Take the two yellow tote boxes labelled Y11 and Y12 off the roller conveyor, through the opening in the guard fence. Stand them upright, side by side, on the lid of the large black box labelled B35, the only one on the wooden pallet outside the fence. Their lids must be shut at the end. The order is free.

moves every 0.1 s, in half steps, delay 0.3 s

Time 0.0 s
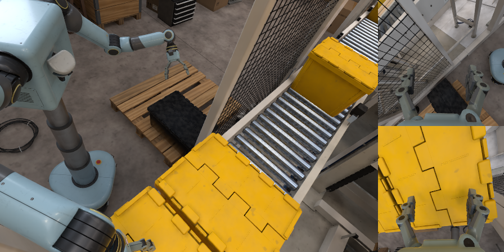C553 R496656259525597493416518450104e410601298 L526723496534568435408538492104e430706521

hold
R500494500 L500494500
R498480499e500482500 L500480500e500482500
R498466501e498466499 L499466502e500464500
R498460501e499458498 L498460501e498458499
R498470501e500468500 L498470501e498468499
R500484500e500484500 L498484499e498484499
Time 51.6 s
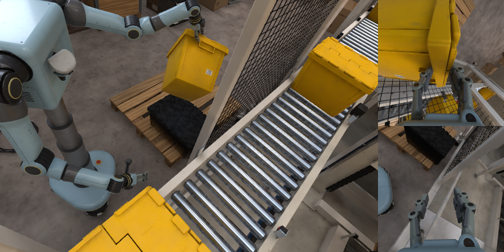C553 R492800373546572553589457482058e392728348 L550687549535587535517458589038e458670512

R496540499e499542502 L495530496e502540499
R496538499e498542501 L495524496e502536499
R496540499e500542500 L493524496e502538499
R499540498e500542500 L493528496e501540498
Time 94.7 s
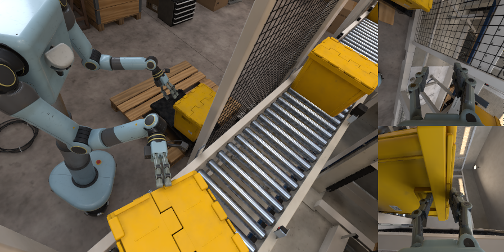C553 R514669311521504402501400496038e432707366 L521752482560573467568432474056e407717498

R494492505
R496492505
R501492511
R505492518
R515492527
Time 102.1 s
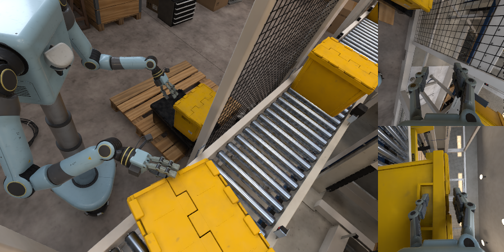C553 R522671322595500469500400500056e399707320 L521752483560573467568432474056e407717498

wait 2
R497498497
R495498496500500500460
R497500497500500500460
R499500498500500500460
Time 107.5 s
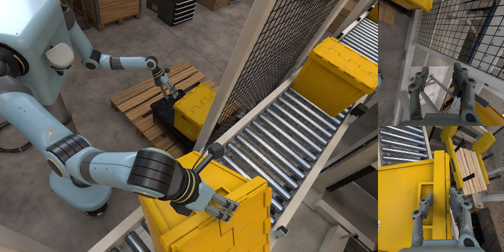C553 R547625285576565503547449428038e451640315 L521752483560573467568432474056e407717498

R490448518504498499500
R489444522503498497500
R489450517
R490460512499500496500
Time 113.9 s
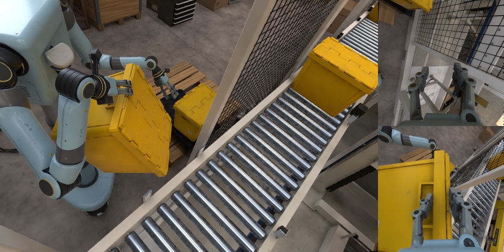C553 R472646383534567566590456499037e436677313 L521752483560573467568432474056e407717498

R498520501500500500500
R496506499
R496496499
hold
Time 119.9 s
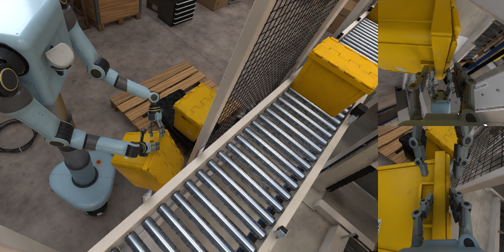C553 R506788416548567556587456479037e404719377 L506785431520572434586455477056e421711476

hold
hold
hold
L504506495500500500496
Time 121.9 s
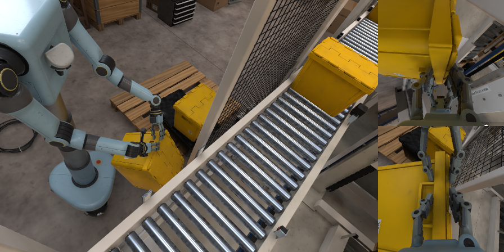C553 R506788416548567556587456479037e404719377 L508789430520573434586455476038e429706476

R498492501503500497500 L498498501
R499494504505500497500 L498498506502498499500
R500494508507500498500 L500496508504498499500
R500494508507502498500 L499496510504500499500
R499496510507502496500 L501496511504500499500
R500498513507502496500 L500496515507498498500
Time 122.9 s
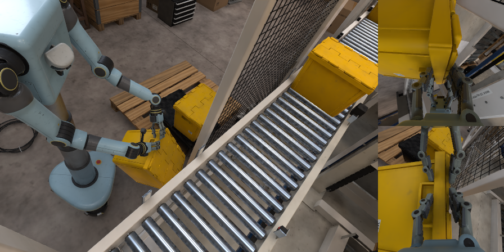C553 R507789419549563561586455476037e406718378 L509789434522577439585455474038e426708476

R501502517511500497500 L501494517509498498500
R499502516509502497500 L501492517507500498500
R499502516509502498500 L502492515507500498500
R500502515507500498500 L502492515507500498500
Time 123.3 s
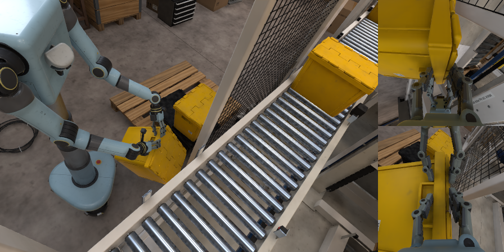C553 R507791423550557565585456473037e410717378 L510789437523580445584455470038e424709476

R500502513507500498500 L500490513505498497500
R499502510507500498500 L501492511504500499500
R498500506 L500490508504500499500
R499500504502500499500
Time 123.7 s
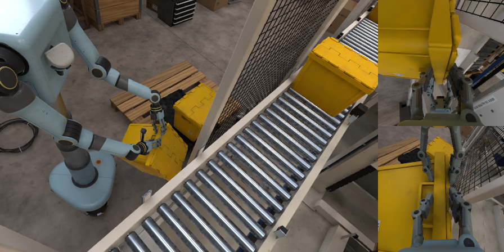C553 R508792427551551569584456470037e414716378 L510790441525584451584456467038e423710476

R499500504502500499500 L499490504
hold
hold
hold
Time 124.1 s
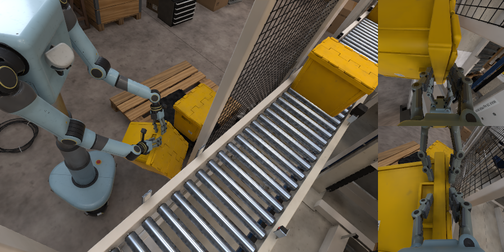C553 R508792429552548571584456469037e417714378 L511790443526585454583457466038e422711476

hold
L498488499501500498500
R496500499502502499500
L498490499502500499500
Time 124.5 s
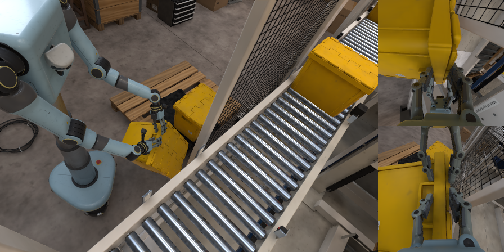C553 R509792429551548571584456469037e418714378 L511790443525585454583457466038e422710476

R498506501502500501520
hold
hold
L499488502
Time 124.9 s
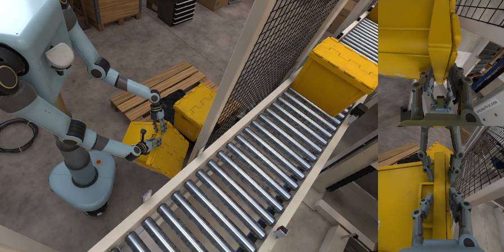C553 R508793429552546571584456467037e418714378 L511790443526585455583456465038e422711475

hold
R495494496
R490490493
R484484485
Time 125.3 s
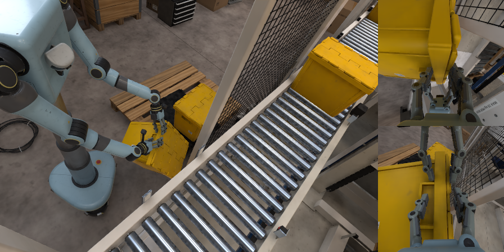C553 R509793429552546572584457467058e420713378 L511790443526585455583457465038e422711475

R475474478
R469464472
R464460466
R467464469
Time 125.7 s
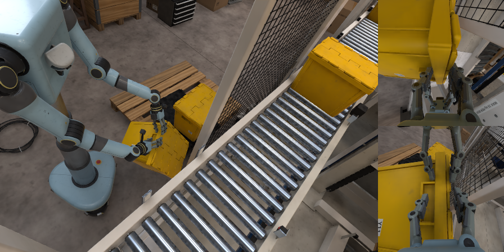C553 R507792428552547572584457468058e414716378 L511790443526586455583457465038e422710475

R474472476
R485482487
hold
R498498499
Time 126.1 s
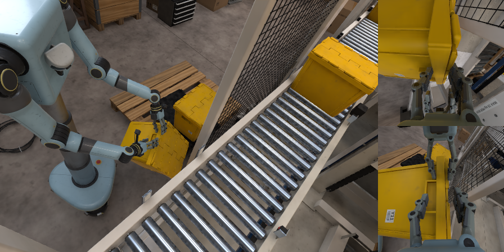C553 R501784421552547571584457468058e400720375 L511790443526586455583457465038e422710475

hold
hold
hold
R497498497498500499497 L497488503
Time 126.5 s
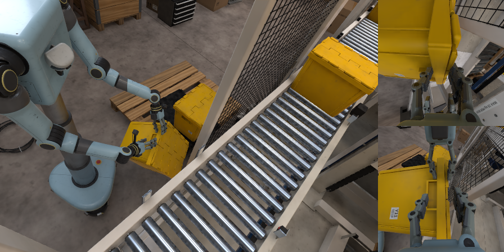C553 R499782420552547572584457467058e397721374 L511790443526586455583457465038e422711475

R496500493 L496488507500498500500
R496504484498500501500 L492486514
R494506477496500501500 L485482521501496498500
R494506471496498501500 L480480525501496498500
R493508467493500502500 L478468533502494501500
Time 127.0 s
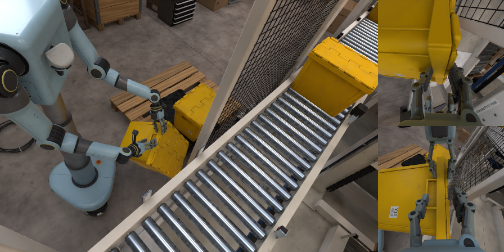C553 R499782419552547571584456468055e396721373 L511789443526586455583457466038e421711475

R493510460493500504500 L472464538502492501500
R492510458491500503500 L468462543502490501500
R491510453491500502500 L463462547501490498500
R490510449491500502500 L461454555501488498500
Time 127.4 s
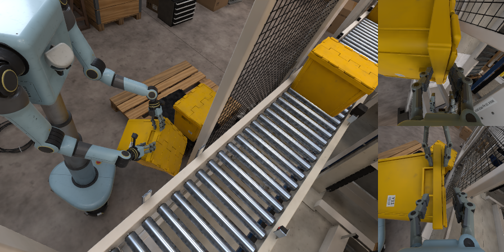C553 R498784413551550570585456470055e396721370 L507787448528586457584457468038e414715477

R491510447489500503500 L456444562498486499500
R491510447489500503500 L452438569500484500500
R491508447489500503500 L453432574500482500500
R489508445489500503500 L454430576501482498500
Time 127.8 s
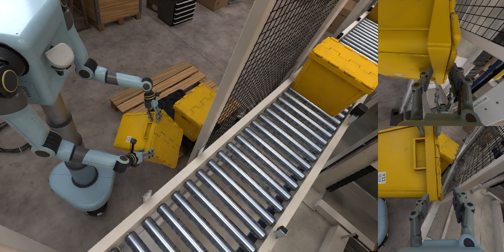C553 R497787403550556566586456473055e395722365 L500780458531586460587457476038e403719481

R491506445489500503500 L460428578501480498500
R490506449491500503500 L463430581501480498500
R492506452491500503500 L469430585502480499500
R491506453491500503500 L472432586502480499500
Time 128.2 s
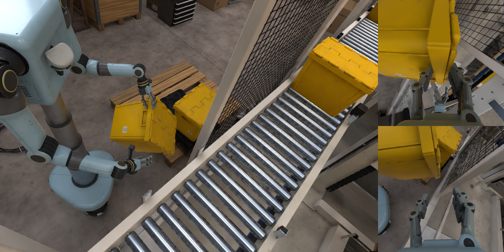C553 R495789391548562561587456476055e394721358 L490767474536586464590457489038e389722492

R492502458491502502500 L478432589502480499500
R492502462491502502500 L481432590501480498500
R495500469493500502500 L483432591502480499500
R495500475495500503500 L487434592502478499500
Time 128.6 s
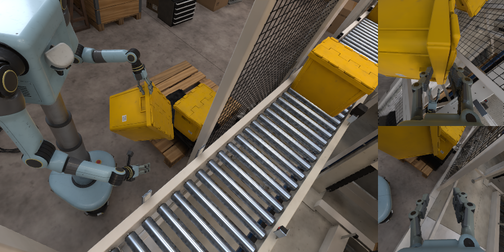C553 R494790381547568557588457479055e393721353 L484754491542586471590457504038e381719511

R497500482496500501500 L491438593502478499500
R497500489 L495440593502478499500
R498498493 L500442592502478501500
L504444591502476501500
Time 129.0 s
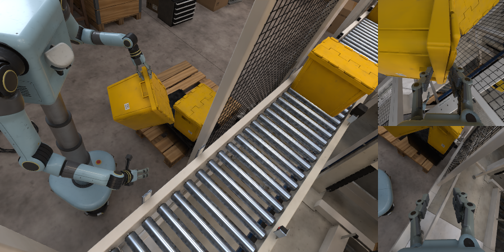C553 R493791374546571553588457481055e392720349 L480742510546586478588458520038e377706538

L508448592504474499500
L512454591504474499500
L516464593504476499500
L521472592504474499500
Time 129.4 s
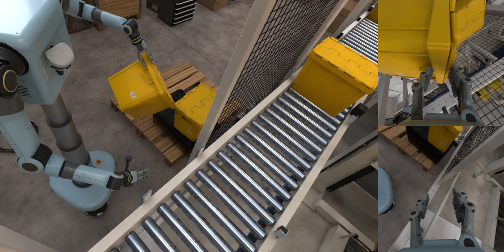C553 R493791373546572552588457482055e392720348 L481731530549586486583458536038e376681561

L524480593504474499500
L526484593504472499500
L532490597502472499500
L535494598502472499500
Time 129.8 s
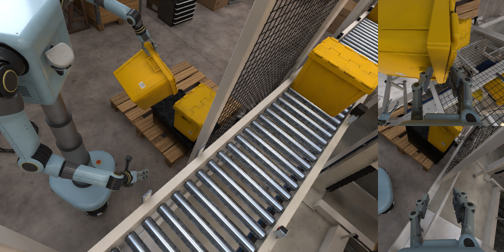C553 R493791373546572552588457482055e392720348 L485725550551586498574457552038e379661570

L537498594502472499500
L537498592505474497500
L535498586505476497500
L533498579503480497500
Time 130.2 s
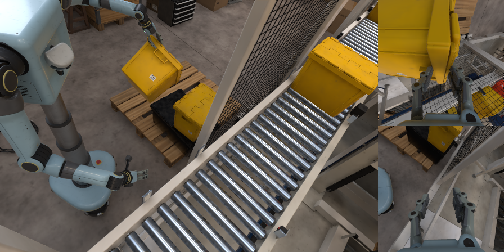C553 R492791373546572552588457482055e392720348 L491725571549587508563458566037e383671566

L530498567502482499500
L526496560502484499500
L522492552502486499500
L517490547502488499500
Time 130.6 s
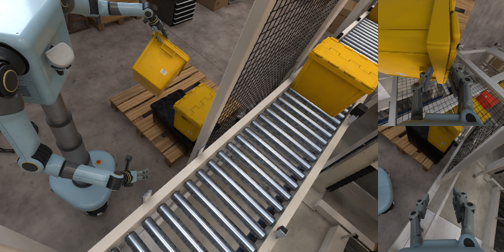C553 R493791373546572552588457482055e392720348 L499727590548586517550457576037e395681560

L513488539502490499500
L511488533504490499500
L510486524504494499500
L507486517502496499500
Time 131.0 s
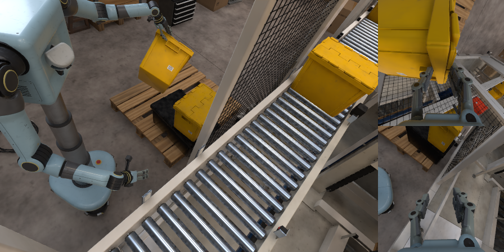C553 R493791373546572552588457482055e392720348 L505729603546586522541458581037e406682555

L505486510
L503486503500498500500
L501486498502498501500
hold
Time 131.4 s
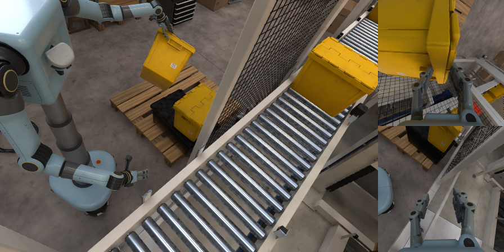C553 R493791373546572552588457482055e392720348 L507730610545586525537457582037e413681553

hold
L495486496
L495486496501500498500
hold
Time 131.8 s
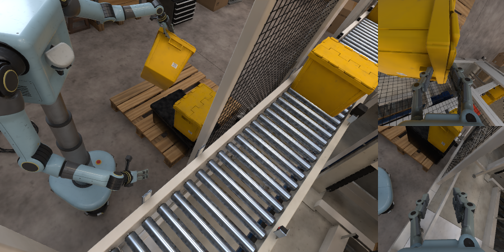C553 R493791373546572552588457482055e392720348 L508730611544586526535457583037e416680552

R497500495
hold
R497500495
hold
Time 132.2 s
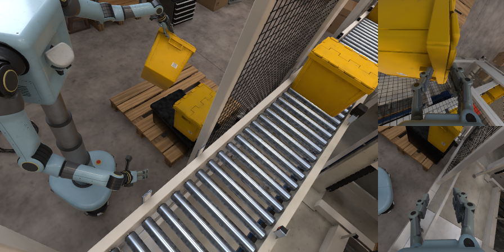C553 R493791373546572552588457482055e392720348 L508730611544586526535457583037e415680553

hold
hold
R497502497 L497488497
R497508497e500510500 L497496497e499506502
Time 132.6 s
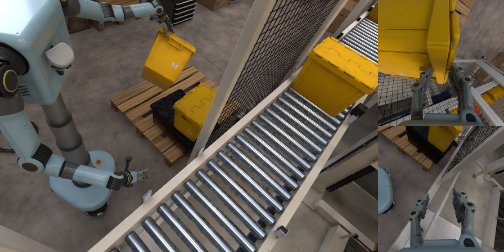C553 R493791373546572552588457482055e392720348 L508730611544586526535457583037e415680552

R499518498e500522500 L497508497e499520504
R499530498e500534500 L495520496e497532503
R498540499e500540500 L495528496e497538503
R498548499e503542503 L497534497e499542502
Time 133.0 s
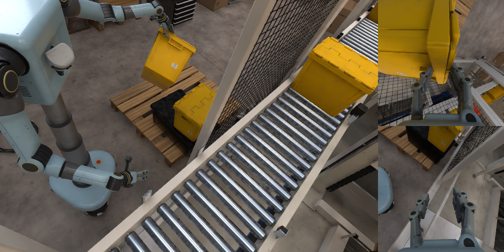C553 R492793372546572552588457482055e392720348 L508731611544586526535457583037e415681552

R499550498e503542503 L497536497e500542500
R499544496e502542501 L497532497e498540501
R497540497e498542499 L495526496e497538503
R497538497e498542499 L495526496e497538503
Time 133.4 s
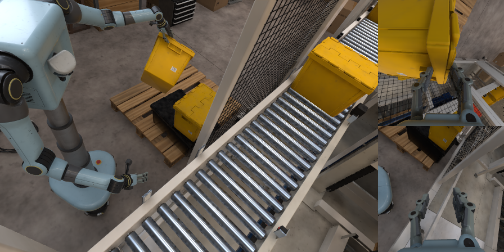C553 R493802373546572552588457482055e392728348 L508741611544586526535457583037e415689552

R497538497e498542499 L495524496e497538503
R499540498e500542500 L497528497e497540503
R497542497e500542500 L497530497e497540503
R497540497e500542500 L497528497e497540503
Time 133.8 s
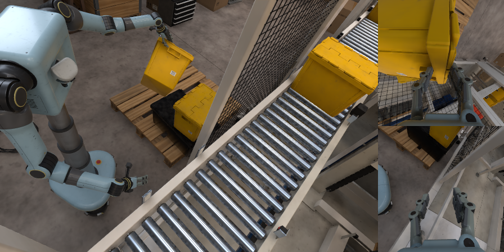C553 R492811373546572552588457482055e393737348 L508750611544586526536457583037e416698552

R497536497e498542499 L495524496e497538503
R499538498e500540500 L495524496e499538504
R499538498e500540500 L497524497e497538503
R499538498e500542500 L499526498e497540503
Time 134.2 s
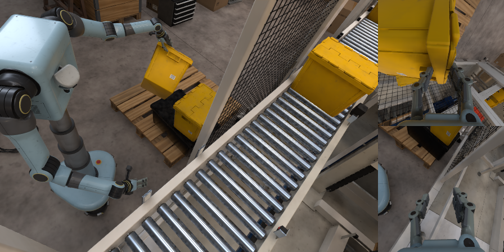C553 R492820373546572552588457482055e392746348 L508759611544586526535457583037e415707552

R497540497e498542499 L497526497e497540503
R497542497e500542500 L495528496e497540503
R499538498e500542500 L495526496e497538503
R498538499e500542500 L497528497e499540504
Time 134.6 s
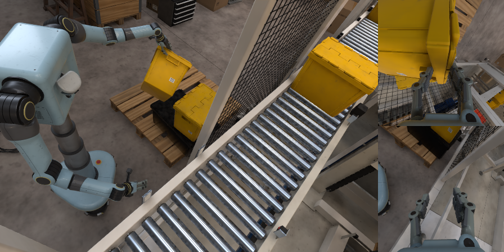C553 R492828372546572552588457482055e392754348 L508767611544586526535457583037e416715552

R499540498e500542500 L497528497e499540504
R499538498e498542499 L497526497e496540505
R499530498e496542499 L497518497e496538507
R499522498e492536498 L497508497e496530507
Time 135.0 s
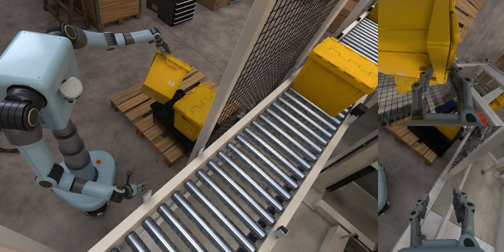C553 R492837373546572552588457482055e392763348 L508776611544586526536457583037e415724552

R499510498e496520499 L497498497e501518502
hold
hold
L495488496
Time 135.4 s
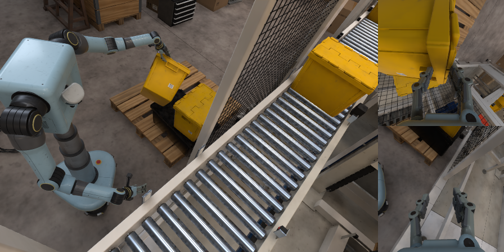C553 R492843372546572552588457482055e392772348 L508782611544586526536457583037e415732553

hold
hold
L499492498
L499500496
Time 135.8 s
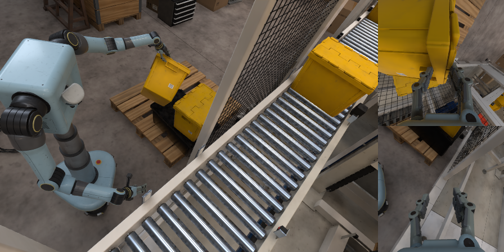C553 R492843372546572552588457482055e392772348 L508782611544586526535457583037e415733553

L499510496
L499518496500498500500
L499516498
L499510496
